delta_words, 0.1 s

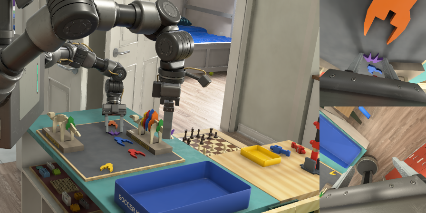R 54 413 1137, 0 100 0, -3 0 -100, 110. L -146 789 2055, 10 87 -49, 98 0 19, 55. Camera 1577, 3 30 95, 100 -9 0

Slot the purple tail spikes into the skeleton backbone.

R right 0 L left 1 up 12 near 10 tipaway 1 tipleft 1 close 11
